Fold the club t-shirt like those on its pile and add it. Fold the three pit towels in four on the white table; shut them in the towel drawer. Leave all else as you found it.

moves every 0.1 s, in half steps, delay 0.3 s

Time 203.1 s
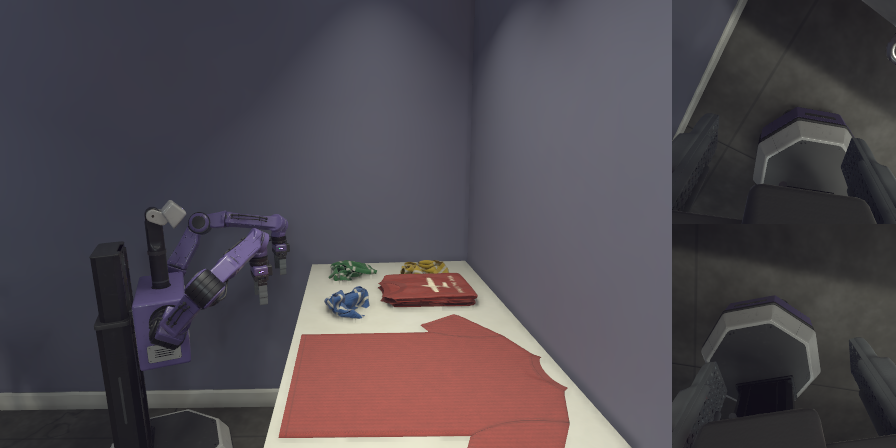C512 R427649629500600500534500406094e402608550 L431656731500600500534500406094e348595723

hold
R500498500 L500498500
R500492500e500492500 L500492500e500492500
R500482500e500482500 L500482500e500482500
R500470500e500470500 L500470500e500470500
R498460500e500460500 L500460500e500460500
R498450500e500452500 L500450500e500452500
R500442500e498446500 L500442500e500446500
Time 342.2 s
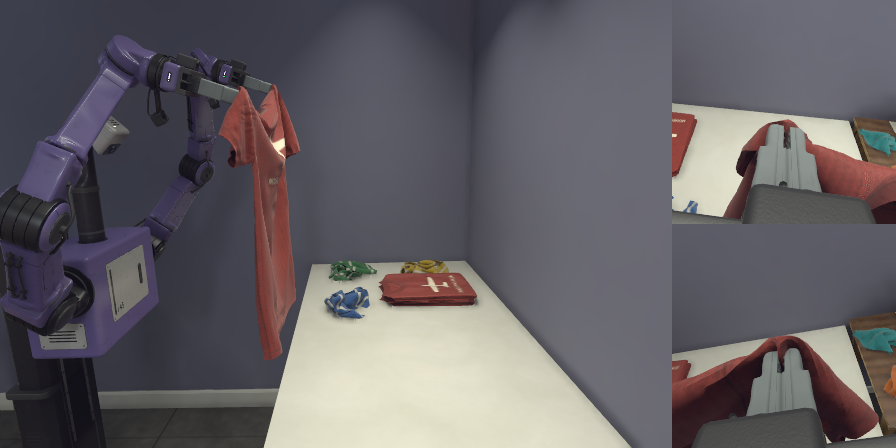C512 R454483471594534503502503400003e376531424 L456471569593534485485497401003e386527610

hold
hold
hold
hold
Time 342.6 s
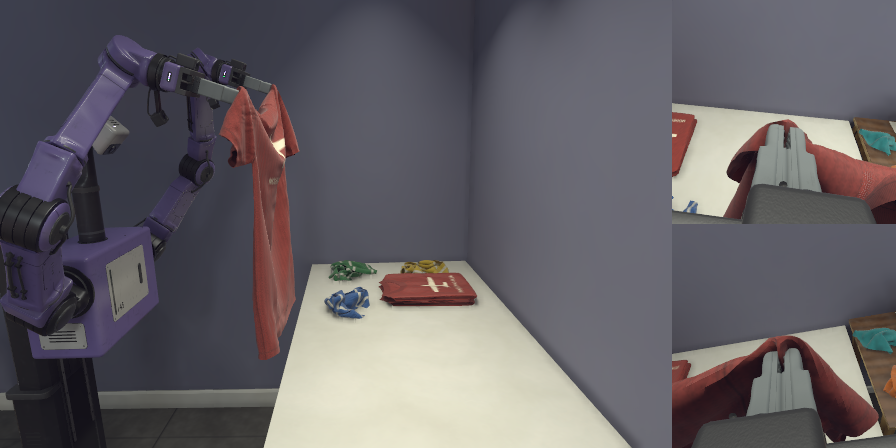C512 R454483471594534503502503400003e376531424 L456471569593534485485497401003e386527610

hold
hold
hold
hold
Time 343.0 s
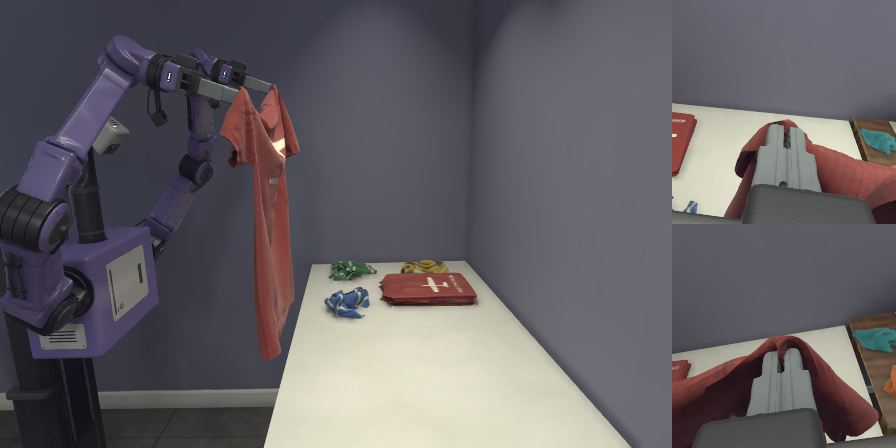C512 R454483471594534503502503400003e376531424 L456471569593534485485497401003e386527610

hold
hold
hold
hold
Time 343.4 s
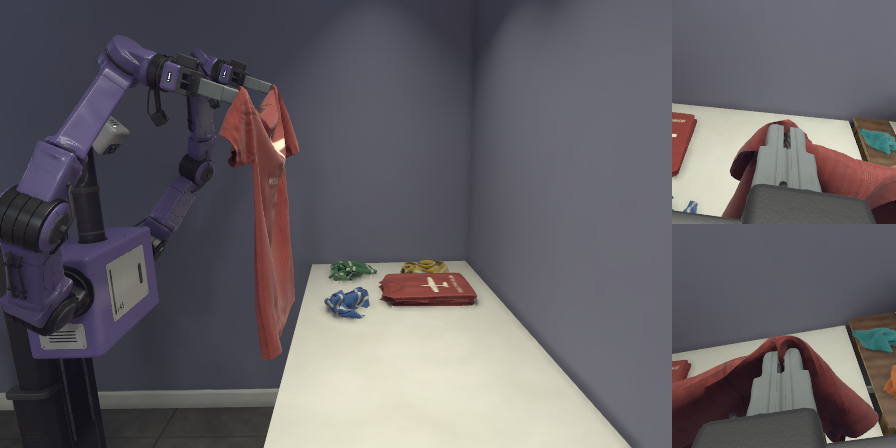C512 R454483471594534503502503400003e376531424 L456471569593534485485497401003e386527610

hold
hold
hold
hold
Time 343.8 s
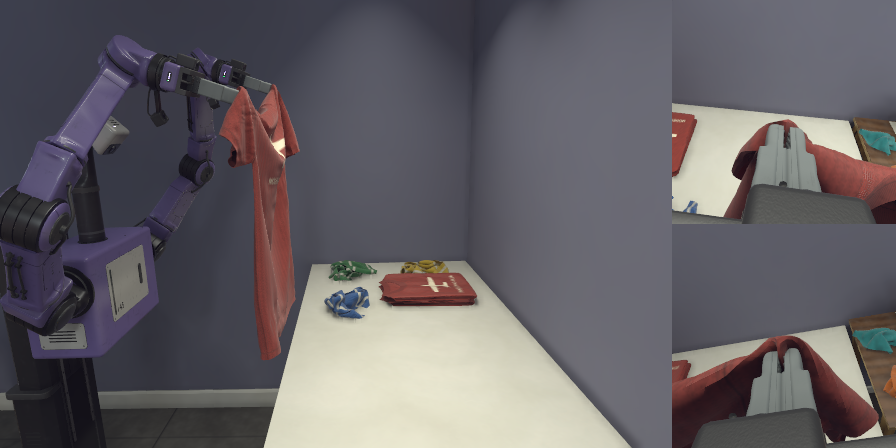C512 R454483471594534503502503400003e376531424 L456471569593534485485497401003e386527610

hold
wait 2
R485518495501500504500 L483518498501498504500
R469540489500498508500 L468538493500498508500
R453572482499496515500 L452570489501496512500
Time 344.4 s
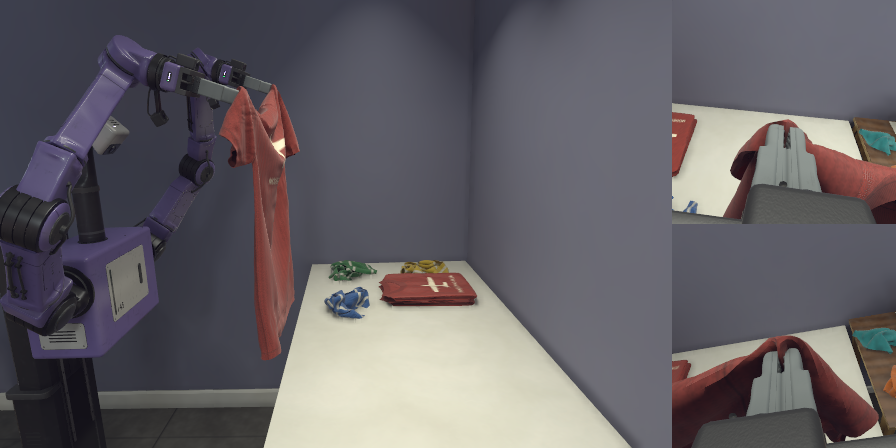C512 R454483471594534503502503400003e376531424 L456471569593534485485497401003e386527610

R448596480500494516500e475544436 L447596486500496516500e494528559
R456616480500494518500e476554434 L456618486500496518500e495536565
R469628483500496518500e479560437 L470628487500496518500e498540560
R484634485501498520500e482560443 L485634487500496518500e499540556
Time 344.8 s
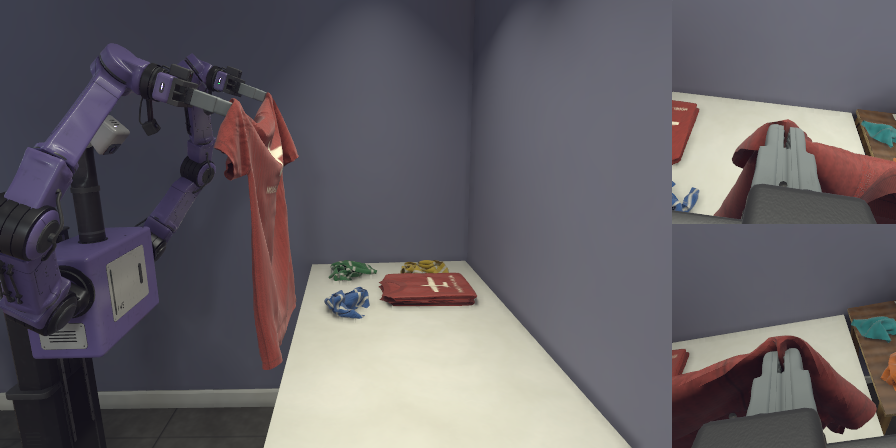C512 R450489470593537504503503400003e374533419 L452476568592537486487497401003e385528614

R491636488500498518500e484560450 L493636489500498518500e500542551
R495636489500500518500e485560454 L496636491500500518500e501544549
R498634490500500516500 L496634491502500516500e500546545
R498634492499500515500 L496632491502500516500e501546541
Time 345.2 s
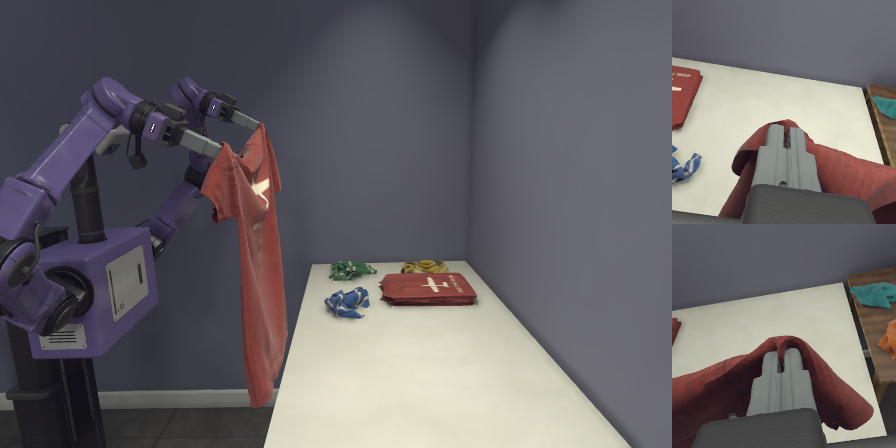C512 R444512466588546507505504400003e370543408 L446499566588546489490496401003e384535625

R498634492501500514500 L498634492501500514500e501548539
R498634492501500514500 L500632492499500515500e501548537
R498634492501500514500 L501634494499500513500e500548535
R499632494499500513500 L499634494499500515500e501548531
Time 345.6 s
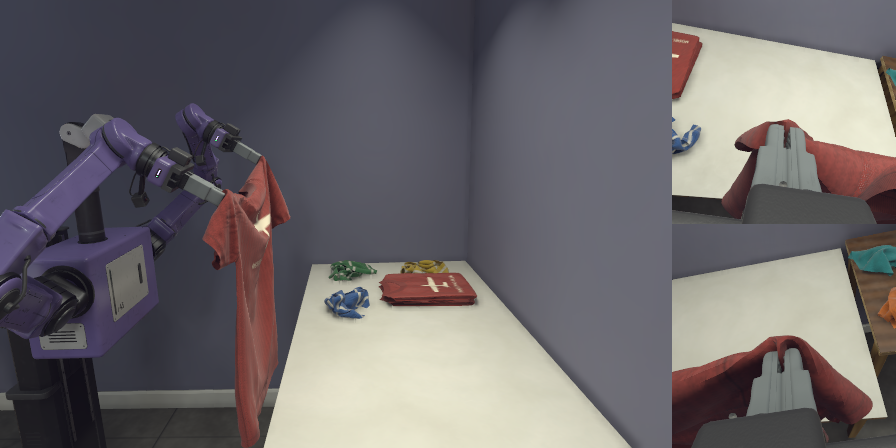C512 R444535465584554507505504400003e368553401 L445522564584554490491496401003e384543633

R499632496499500513500 L499634496501502512500e501550529
R501632498501500512500 L501632498501502512500e500550527
R506630499501500512500 L508632498501500512500e502550524
R516626498500500510500 L522628499500500510500e506550517
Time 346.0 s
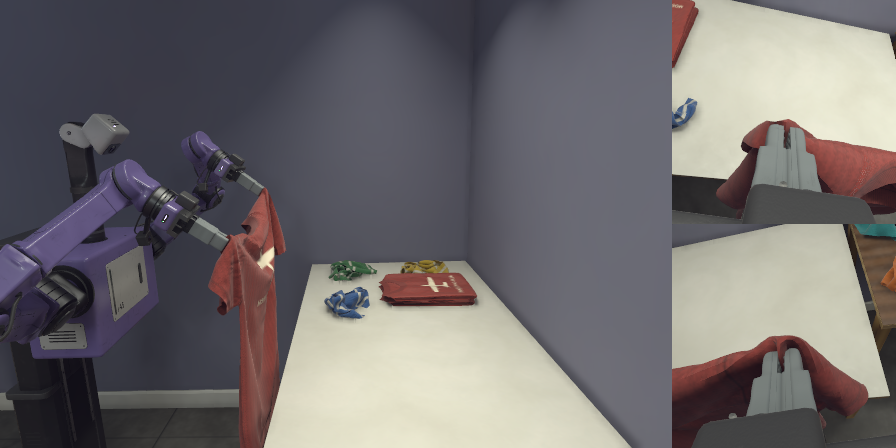C512 R444554464580559507505505400003e364563396 L446541563580559490491495401003e385551639

R527620500500500508500 L537624499500500508500e511552512
R539614499499500506500 L553618498499500506500e518550506
R547608499499500506500 L566612499499500506500e523548501
R553602500499500506500 L576606498499500506500e527544494
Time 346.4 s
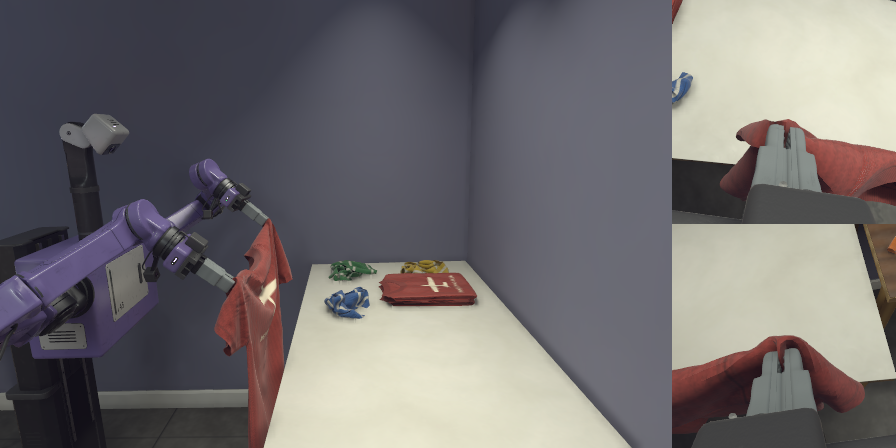C512 R445579463576565507505506400003e361571393 L448566563575565490492494401003e385559643

R559598498501500506500 L580602499501502506500e529546491
R563594497501500506500 L584600499501502506500
R566590499 L586600498
R566588499499500504500 L586600498499500504500
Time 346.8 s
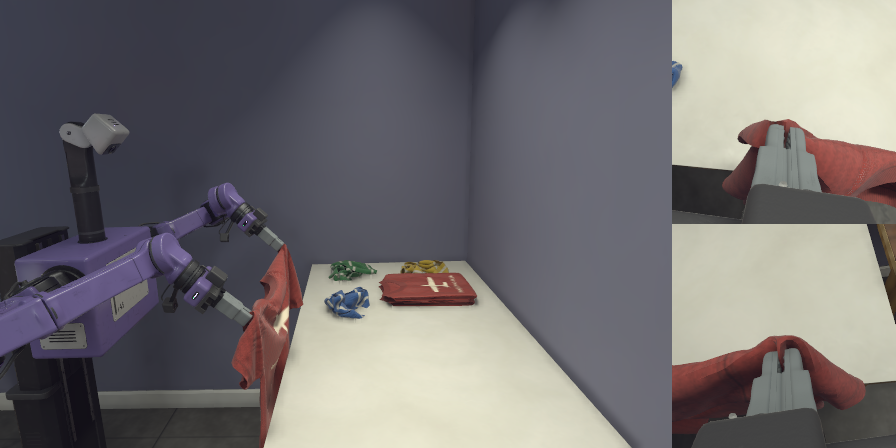C512 R453597463573568507505506400003e363574393 L459585562573568490492494401003e389567644

R566586499499500504500 L586600498499500504500e534544478
R567582498499500504500 L584600500
R569580498501500504500 L584600499501500504500
R571578497501502504500 L586598500
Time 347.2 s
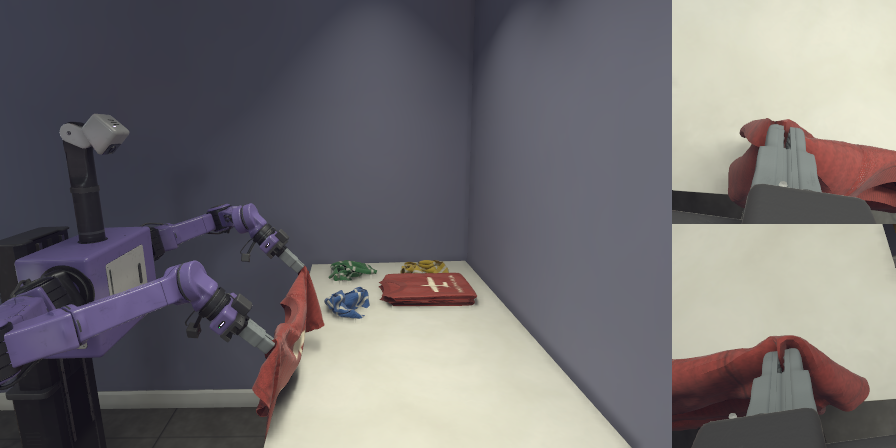C512 R464612463571570508505506400003e369575395 L473602562570570490492494401003e394574641

R574576499 L590596499501500504500
R578572498501500504500e559516533 L592594499e538542454
R580564497 L590588499499500502500e539540450
R569550498500500502500 L576572498499500502500e529536458
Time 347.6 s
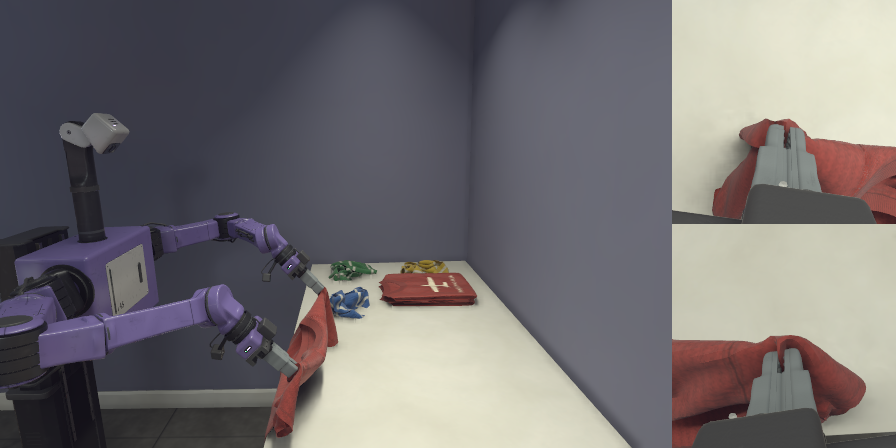C512 R475626463569572507504506400003e378576398 L487619562568572490492494400003e400581636

R553532500 L558552501
R531516501500502500500 L535526500
L516510500
R504498499500500500500
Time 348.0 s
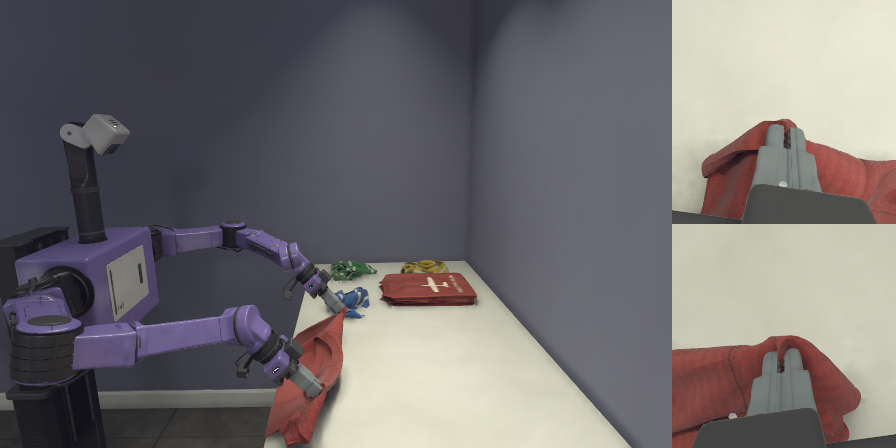C512 R488637462567574508504507400003e388578404 L501633561566574490492494401003e406587628

hold
hold
hold
hold
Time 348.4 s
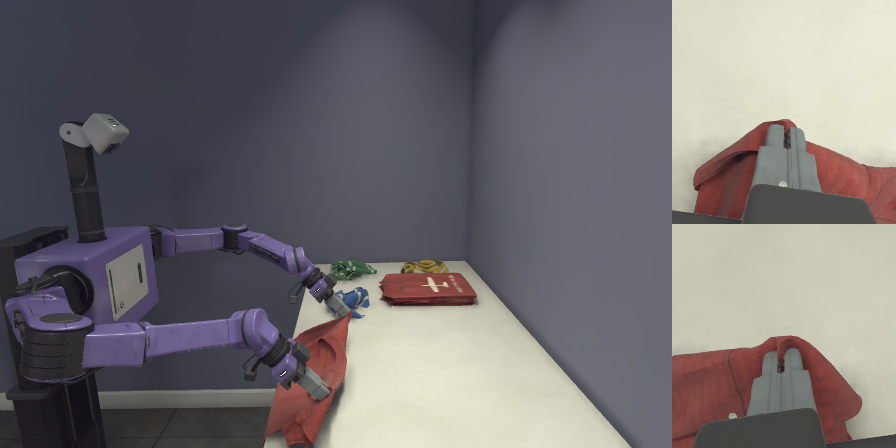C512 R490638463567574507504507400003e391578406 L504636561567574490492493401003e408589626

hold
L500498502
hold
hold
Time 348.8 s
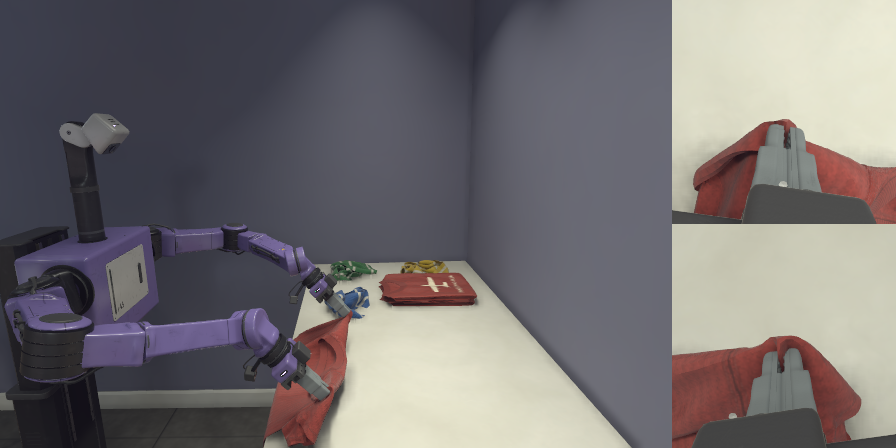C512 R490638462567574508504507400003e391578406 L504636561567574490492493401003e408589626

L500498500
hold
hold
hold
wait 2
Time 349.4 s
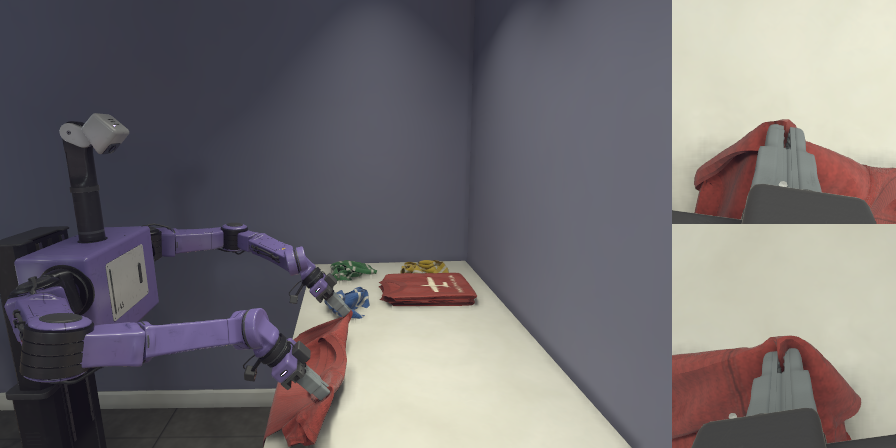C512 R490638462567574508504507400003e391578406 L504636561567574490492493401003e408589626

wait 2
B503500500
B510500500
B520500500
R506504501 B530500499
B539500499
B547500499
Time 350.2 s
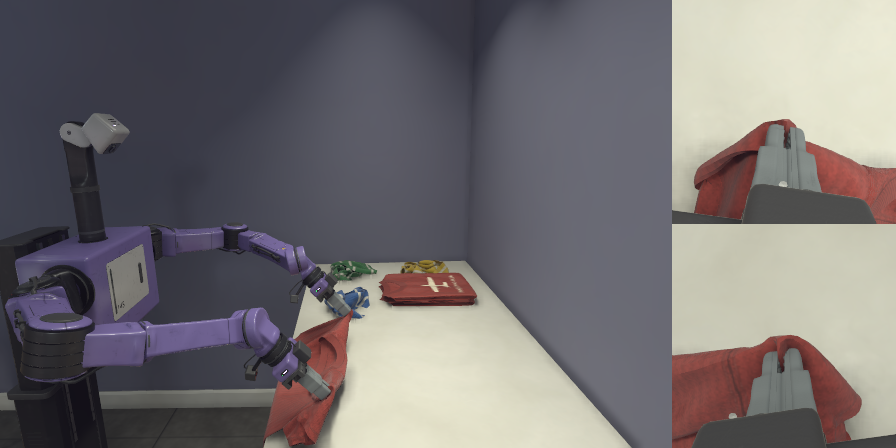C512 R491638462567574508504507400003e392578406 L505635561567574490492493401003e410589626

B553500499
B559500499
B563500499
B567500499
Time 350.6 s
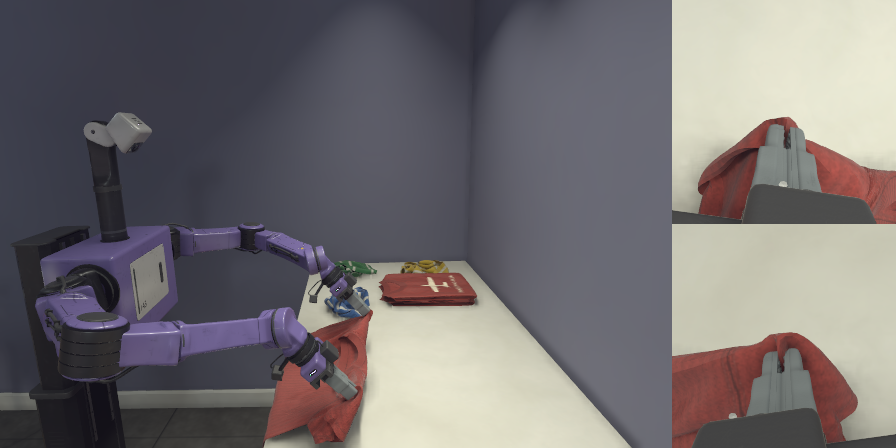C512 R508638462567574507504507400003e408578406 L522635561567574490492493401003e426589625

B569500498
B570500498
B568500498
B566500499
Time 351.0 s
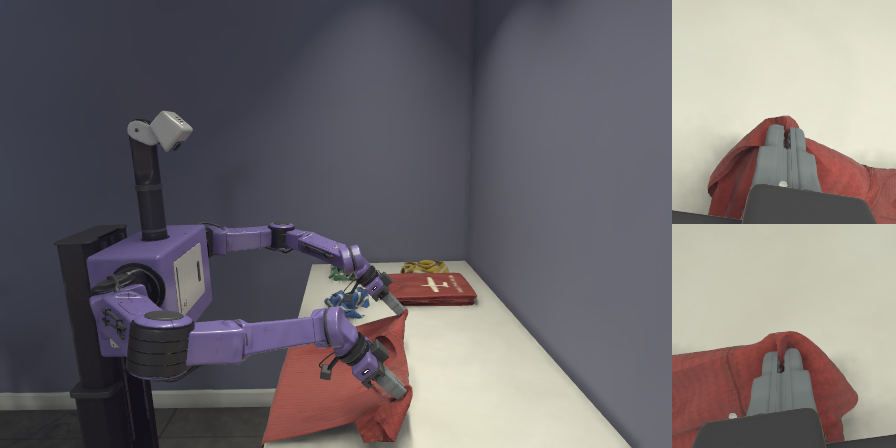C512 R531638461567574507504507400003e435578405 L545635560567574490492493401003e453589625

B563500499
B558500499
B551500499
L498498500 B544500499
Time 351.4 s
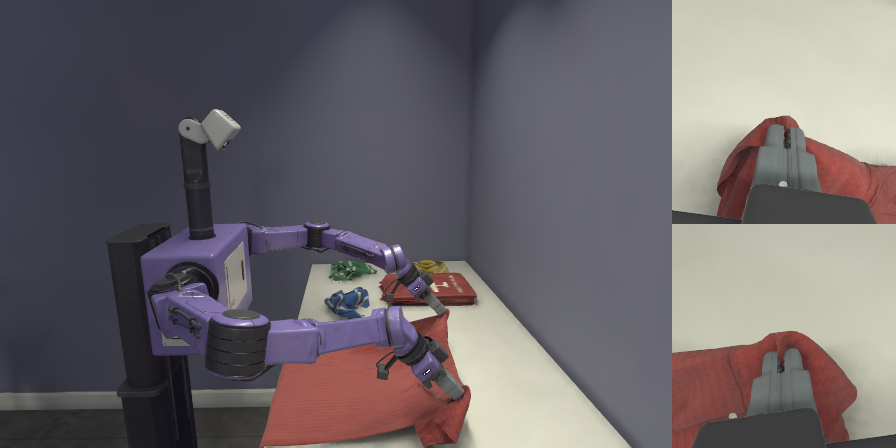C512 R565638460567574507503507400003e464578405 L579636559566574489491493401003e483589624

B537500499
B528500499
B519500500
B509500500
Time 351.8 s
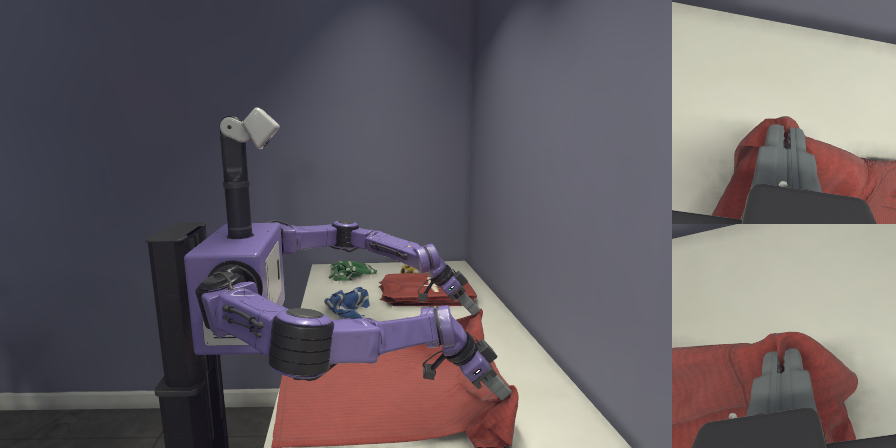C512 R588639459567574507503507400003e487578404 L603636558566574489491493401003e506589623

hold
hold
B500500500
hold
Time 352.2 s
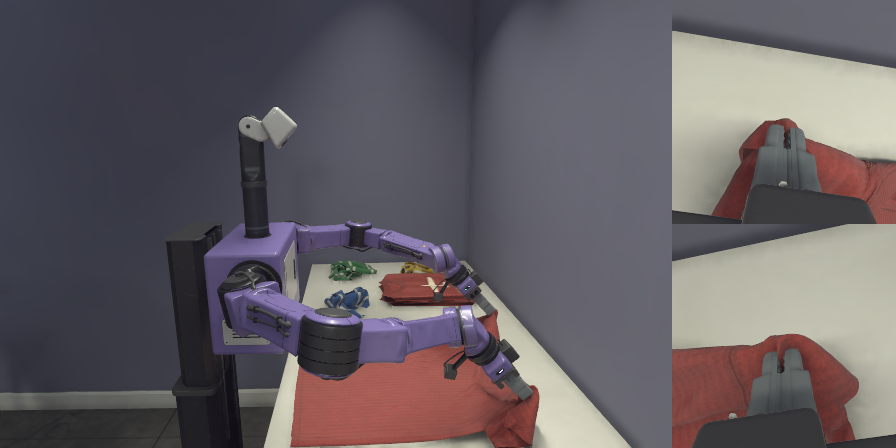C512 R597639458567574507503507400003e495578404 L612636557566574489491493401003e516589623

hold
hold
hold
hold
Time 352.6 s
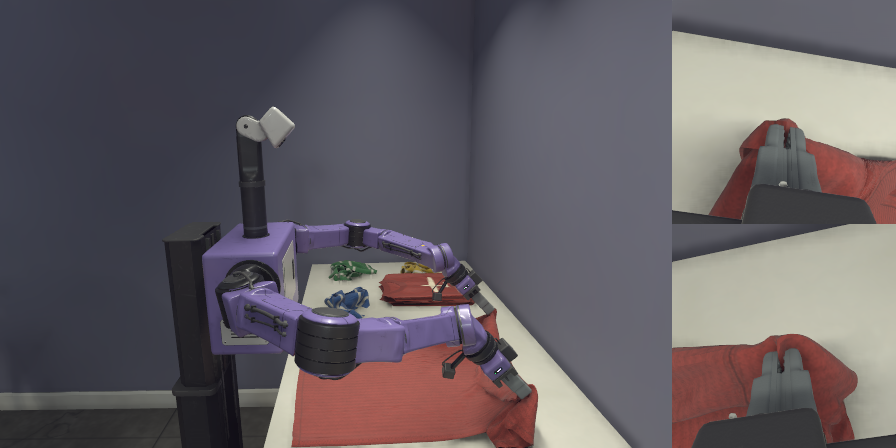C512 R596638458567574507503507400003e495578404 L611636557567574489491493401003e516589623

hold
hold
hold
R509500494502496500500 L508502506498504500500
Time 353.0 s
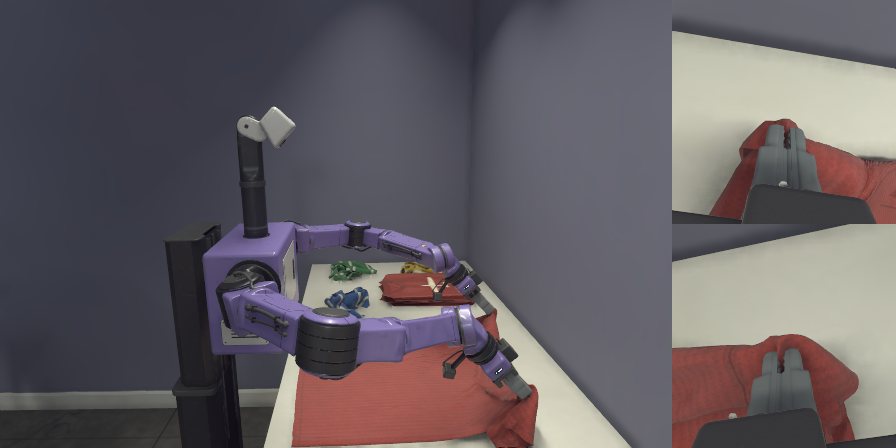C512 R596638458567574507503507400003e495578404 L611636557567574489491493401003e516589623

R521502487502488500500 L515504513498510500500
R537508481504480501500 L529512520496516501500
R550516478504476501500 L540520521496522501500
R557522478504476501500 L548530519494522501500
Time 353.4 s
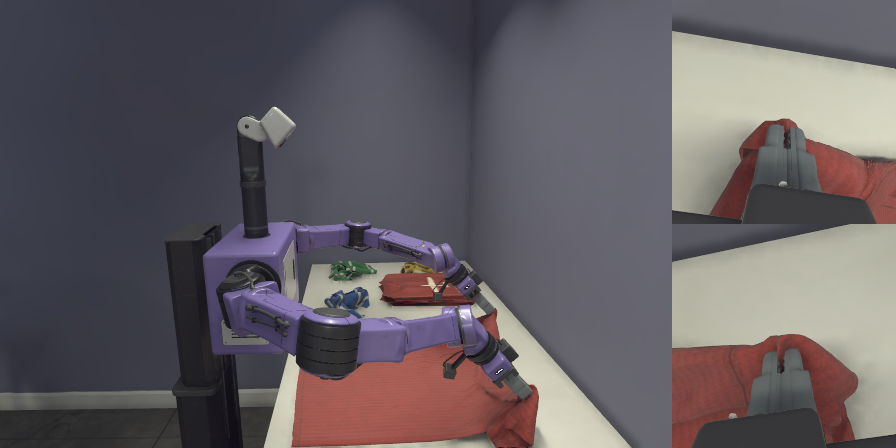C512 R596638458567574507503507400003e495578404 L611636557566574489490493401003e516589623

R560526484504478501500 L552534512496520501500
R559532488503484503500 L551542508497514505500
R554538493501490506500 L550546502499510506500
R550544494499494506500 L550550502501506506500
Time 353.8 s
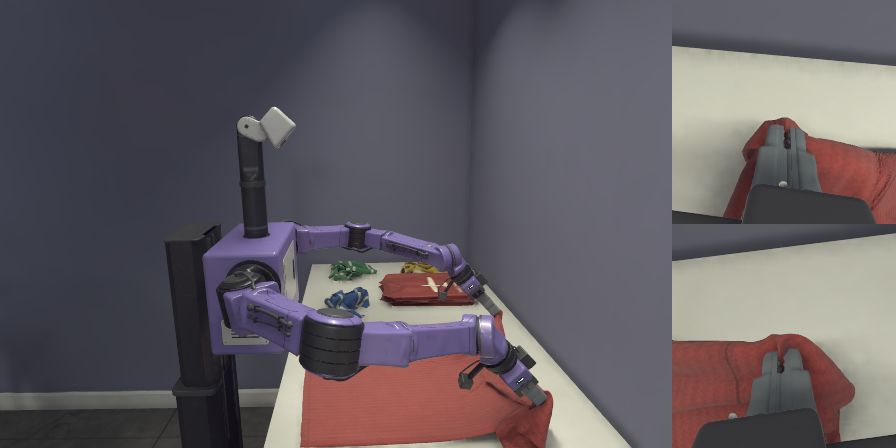C512 R603641455565574517515509402003e497579405 L617639561564574480480491402003e516590622

R544548496497496507500 L546550501501504506500
R534540498499496504500 L537544499501502506500
R524530498499498504500 L525532500501502504500
R512516499 L512520499
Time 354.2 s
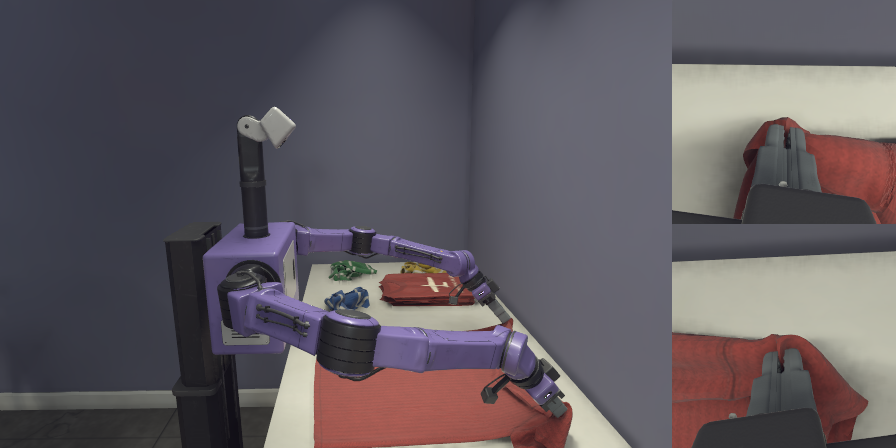C512 R613647453561576523522511403003e504582411 L626646562560576475473489404003e520594615

hold
hold
hold
hold
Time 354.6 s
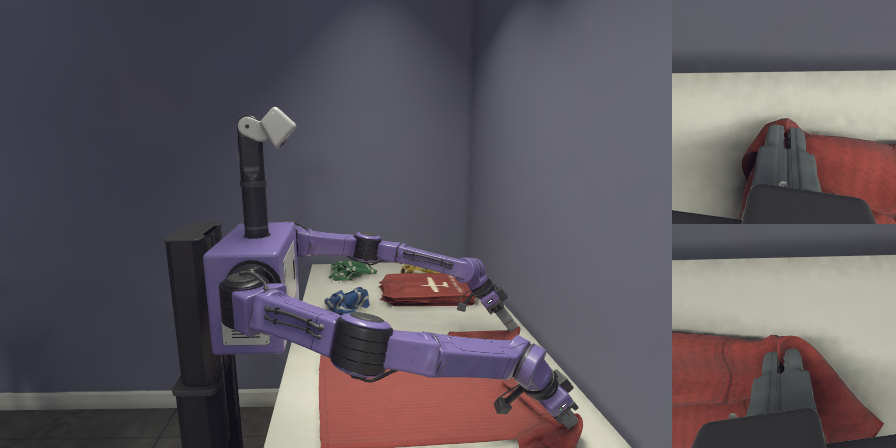C512 R618653453558578523524511403003e508586416 L631653561557578474472489405003e522596606

hold
hold
L500498502
hold
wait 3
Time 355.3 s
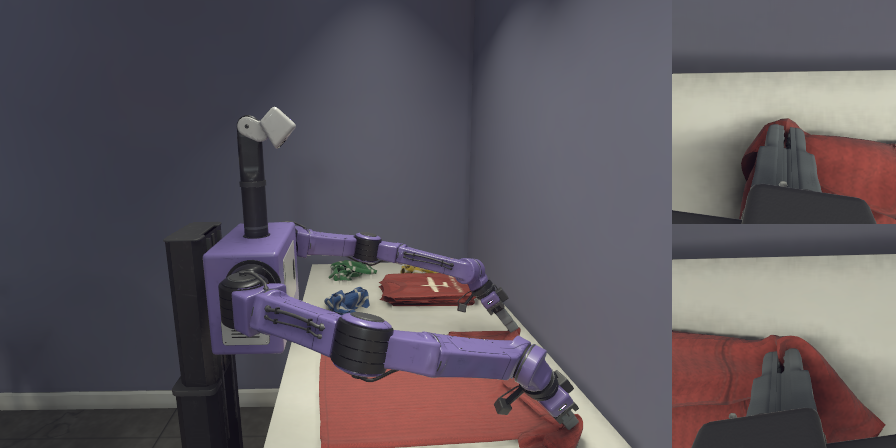C512 R618653453558578523523511403003e509586417 L631653562557578475472489404003e522597606

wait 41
R501504496 L499506504e500510500
R500512492 L496512509
R499520486 L496520517
R498524482 L495524522
R497522480e495520495 L495522522
R496518484500500500514 L496516517500500500515
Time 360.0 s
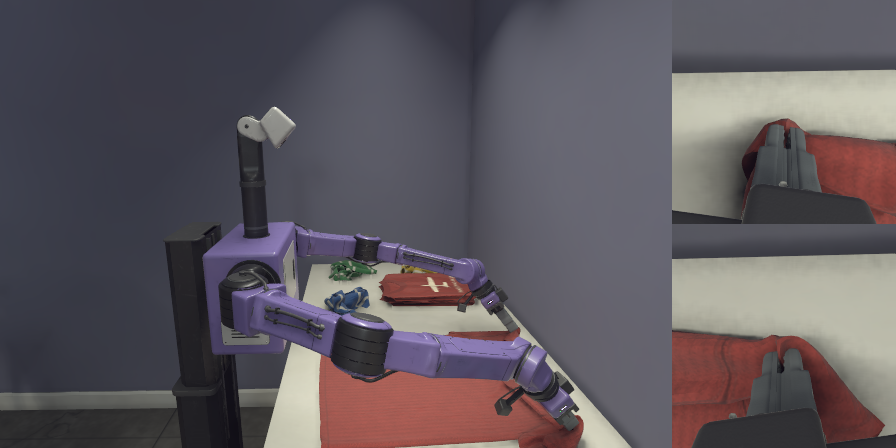C512 R618653453558578523523511403003e509587417 L631653562557578475472489404003e522598606

R497508488 L497508513
R498502492500500500518 L498502511500500500517
R501494494 L498498509
R499490494500500500506 L498492509500500502506
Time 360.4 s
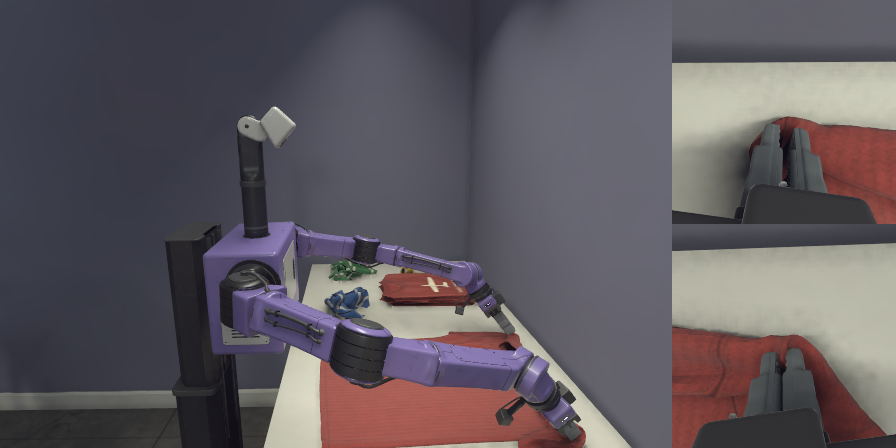C512 R617657450558578523523511403017e508589416 L630657565557578474472489405018e521599608

R496474491497502505500 L495476512503496505500
R489456488494506508507 L489454515506494509507
R479426491493508512500 L479424515507492511500e500462525
R470404493491510514506 L468404512510490514507e496452528
